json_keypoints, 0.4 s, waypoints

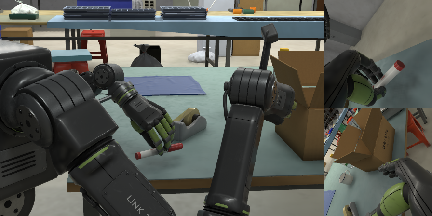R 466 -332 980, 57 79 -23, 73 -62 -28, 96, tips 15 -12 123, 21 106 124, 4 106 125, -13 107 122, -28 104 102. L 439 -84 796, 36 -23 -90, 26 96 -14, 11, tips 14 -34 124, 21 -61 125, 4 -61 124, -12 -56 122, -28 -59 109. Camera -339 -743 1220, 73 61 -30, 64 -77 1
{"right": {"points": [397.2, -426.4, 1007.9, 423.1, -296.2, 996.2, 508.3, -367.8, 963.4], "thumb": [14.9, -12.0, 123.1], "index": [21.1, 105.6, 124.2], "middle": [3.9, 106.3, 125.3], "ring": [-12.6, 106.7, 121.6], "little": [-28.2, 104.3, 102.2]}, "left": {"points": [395.3, -56.1, 904.5, 442.9, -68.9, 793.9, 434.8, -99.0, 798.4], "thumb": [14.2, -34.5, 123.8], "index": [21.2, -61.3, 125.2], "middle": [3.9, -60.6, 124.2], "ring": [-12.5, -56.2, 121.8], "little": [-27.7, -58.9, 109.3]}}

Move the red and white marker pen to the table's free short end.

{"right": {"points": [396.7, -426.2, 1008.2, 422.7, -296.1, 996.3, 507.9, -367.7, 963.7]}, "left": {"points": [361.6, 3.3, 892.8, 407.5, -15.3, 783.0, 402.2, -34.4, 785.8], "thumb": [15.1, -48.5, 119.8], "index": [20.1, -51.3, 122.2], "middle": [3.9, -56.5, 123.7], "ring": [-12.5, -56.9, 121.8], "little": [-27.7, -57.9, 109.3]}}
